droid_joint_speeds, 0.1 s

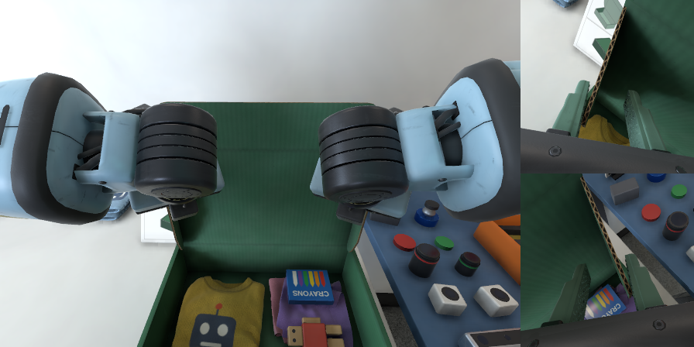R joints 147 28 -105 115 70 -96 112, 549 -159 1037, 62 -34 -71, -48 -88 0, 38. L joints 137 27 -94 113 63 -103 106, 557 139 1039, 63 31 -71, 44 -90 0, 38. Torso joints 368. Base. Head 0 31. Camera 218 0 1293, 85 0 -52, 0 -100 0

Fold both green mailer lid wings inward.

[0.00, 0.11, 0.01, 0.10, -0.06, 0.10, -0.14, 0.44, -0.01, 0.12, 0.01, 0.15, -0.06, 0.11, -0.13, 0.44, 0.000, 0.000, 0.000, 0.00, 0.00, 0.00]
